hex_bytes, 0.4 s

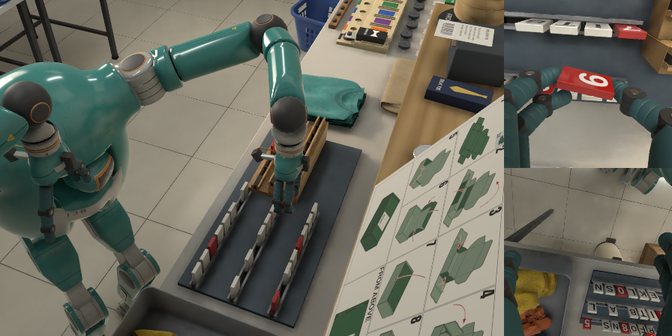R -348 713 630, 0 100 1, 14 -1 99, 126, tips 0 -75 146, 12 74 147, -12 74 147. L 88 853 766, 6 100 -6, 38 3 93, 40, tips 0 30 145, 12 -32 147, -12 -23 145. Camera 963, 0 70 71, 100 0 0

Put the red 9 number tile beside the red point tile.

8008008008008008000008008008008008008008008008007579656417F6803810CE4800800800800800800800800800
